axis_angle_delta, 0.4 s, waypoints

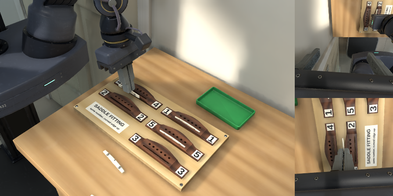R 411 160 880, 19 1 -98, 8 -100 0, 2. L 314 317 1130, 0 0 -100, 0 -100 0, 110. Camera 847 -191 1383, -52 49 -70, 69 72 0

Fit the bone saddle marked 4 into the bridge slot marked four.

right position: -0.2 2.5 -1.2; rotation: 0.10 -0.99 -0.06 1.8; gripper: 0.0
left position: 0.0 0.0 0.0; rotation: 0.62 -0.78 -0.02 0.1
